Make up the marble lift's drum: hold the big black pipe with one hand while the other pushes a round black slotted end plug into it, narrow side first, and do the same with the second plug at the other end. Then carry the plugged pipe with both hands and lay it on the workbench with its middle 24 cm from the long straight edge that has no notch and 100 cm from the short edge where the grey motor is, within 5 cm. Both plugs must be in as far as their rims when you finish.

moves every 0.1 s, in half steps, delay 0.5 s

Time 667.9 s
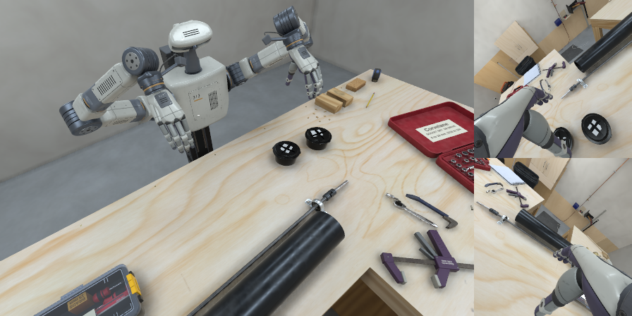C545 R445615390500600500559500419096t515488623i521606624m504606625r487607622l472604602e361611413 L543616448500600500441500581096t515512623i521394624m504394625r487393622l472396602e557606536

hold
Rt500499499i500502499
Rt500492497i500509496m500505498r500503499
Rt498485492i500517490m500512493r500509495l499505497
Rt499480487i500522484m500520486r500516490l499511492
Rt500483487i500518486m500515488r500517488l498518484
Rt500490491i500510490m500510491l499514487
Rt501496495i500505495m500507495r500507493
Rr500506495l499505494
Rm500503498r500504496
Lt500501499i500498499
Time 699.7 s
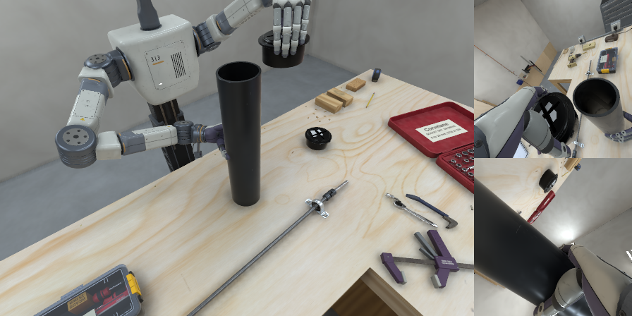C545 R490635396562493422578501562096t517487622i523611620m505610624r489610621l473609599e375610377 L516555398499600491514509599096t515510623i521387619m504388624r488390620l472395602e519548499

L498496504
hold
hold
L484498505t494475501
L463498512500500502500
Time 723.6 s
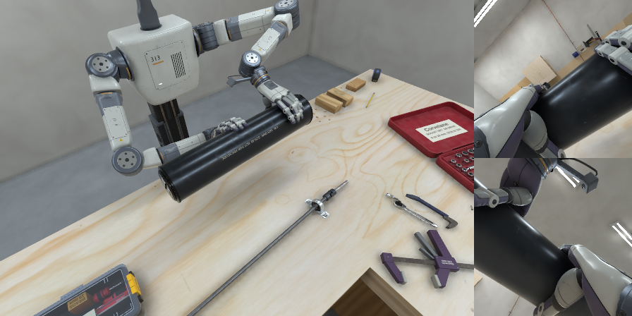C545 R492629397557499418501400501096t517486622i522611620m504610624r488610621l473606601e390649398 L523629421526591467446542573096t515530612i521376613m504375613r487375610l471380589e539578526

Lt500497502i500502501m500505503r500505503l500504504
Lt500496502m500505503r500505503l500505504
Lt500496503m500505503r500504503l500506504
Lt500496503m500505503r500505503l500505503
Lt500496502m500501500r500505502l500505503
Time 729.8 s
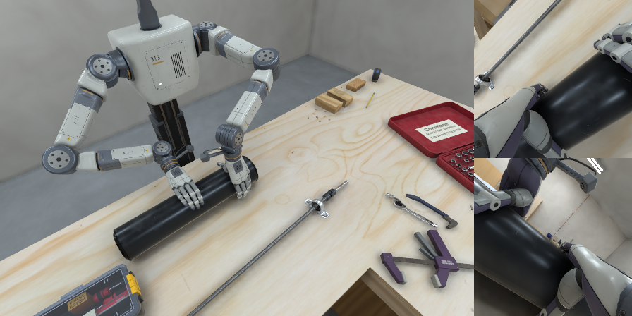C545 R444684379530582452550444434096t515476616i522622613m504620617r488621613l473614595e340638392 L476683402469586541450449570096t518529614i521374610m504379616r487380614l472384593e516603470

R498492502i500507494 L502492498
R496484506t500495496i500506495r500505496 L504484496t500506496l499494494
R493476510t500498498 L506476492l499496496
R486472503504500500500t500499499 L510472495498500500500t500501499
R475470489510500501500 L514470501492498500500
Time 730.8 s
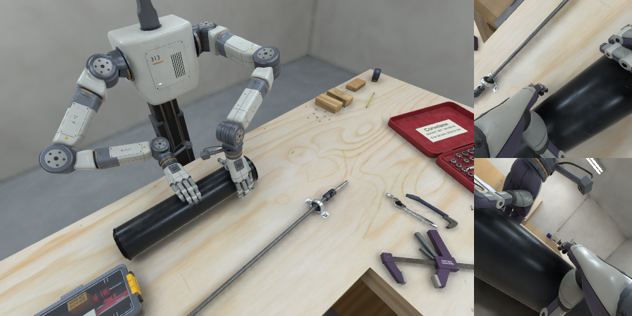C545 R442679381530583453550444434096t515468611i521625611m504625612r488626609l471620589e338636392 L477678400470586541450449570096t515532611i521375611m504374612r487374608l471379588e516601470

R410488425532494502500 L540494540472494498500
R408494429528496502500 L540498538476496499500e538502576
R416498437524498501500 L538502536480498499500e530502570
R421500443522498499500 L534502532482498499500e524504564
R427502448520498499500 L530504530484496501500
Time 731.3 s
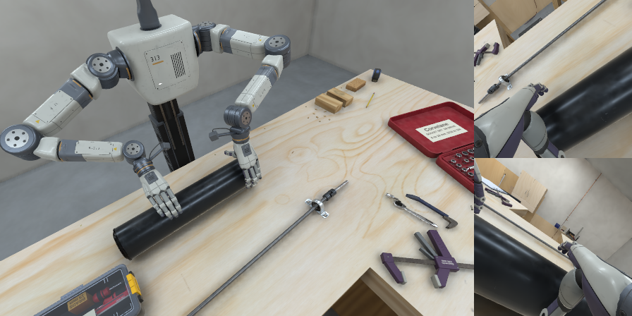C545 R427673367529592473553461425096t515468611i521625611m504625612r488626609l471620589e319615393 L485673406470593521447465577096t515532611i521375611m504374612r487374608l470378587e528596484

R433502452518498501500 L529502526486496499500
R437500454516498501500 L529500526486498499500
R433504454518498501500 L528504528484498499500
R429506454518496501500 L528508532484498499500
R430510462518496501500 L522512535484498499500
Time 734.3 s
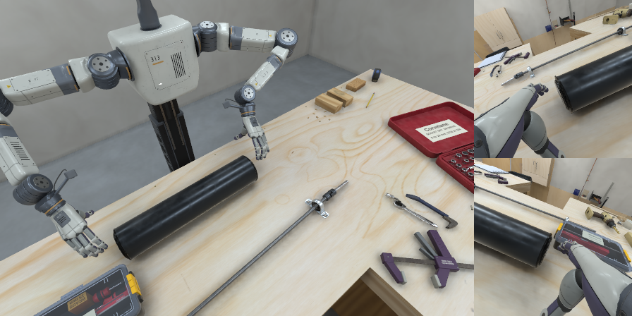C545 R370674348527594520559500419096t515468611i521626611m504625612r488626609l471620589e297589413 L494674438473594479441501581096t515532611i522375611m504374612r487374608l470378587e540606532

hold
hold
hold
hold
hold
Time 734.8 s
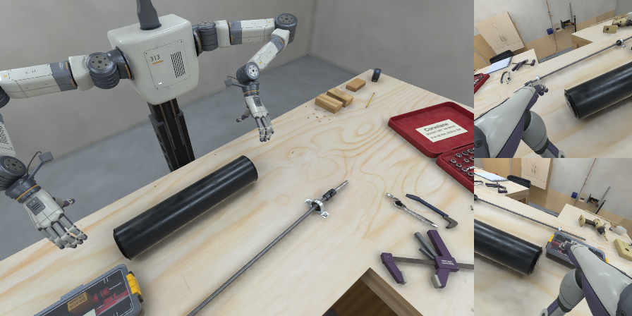C545 R366655345527594520559500419096t515468611i521626611m504625612r488626609l471620589e294585419 L497655441473594479441501580096t515532611i521375611m504374612r487374608l470378587e541595540

R502502498 L502502498
hold
hold
hold
hold
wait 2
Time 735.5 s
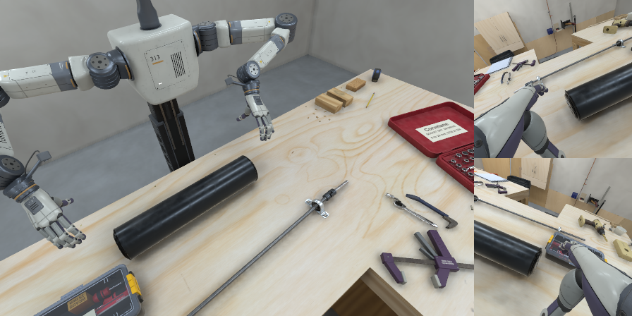C545 R367654345527594520559500419096t515468611i521626611m504625612r488626609l471620589e294585419 L498655440473594479441501581096t515532611i521375611m504374612r487374608l470378587e540595540

hold
hold
hold
hold
hold
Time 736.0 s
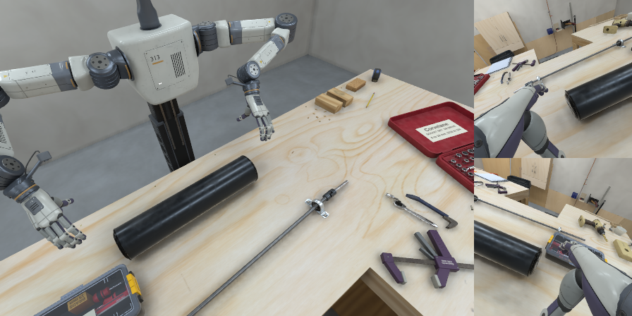C545 R367654345527594520559500419096t515468611i521626611m504625612r488626609l471620589e294585418 L498655440473594479441501581096t515532611i521375611m504374612r487374608l470378587e540595540

hold
hold
hold
hold
hold
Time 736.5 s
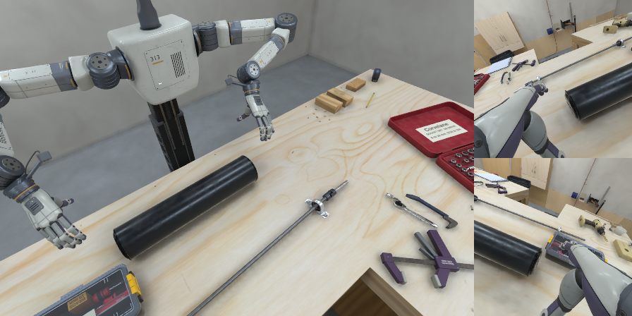C545 R367654345527594520559500419096t515468611i521626611m504625612r488626609l471620589e294585418 L498655440473594479441500581096t515532611i521375611m504374612r487374608l470378587e540595540

done
